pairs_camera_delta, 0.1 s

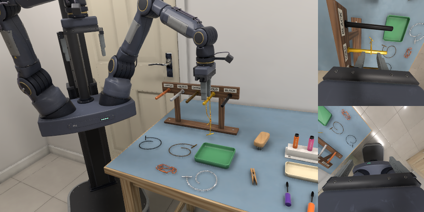R -252 -177 801, 8 92 37, -92 21 -32, 110. L 186 -43 920, 9 93 37, -48 36 -80, 35. Camera 512, -8 -92 -37

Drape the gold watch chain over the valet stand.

R: position x=+0 y=+0 z=+0 rotation rx=+0.0 ry=+0.0 rz=-0.1 | L: position x=+0 y=+0 z=+0 grip=+2
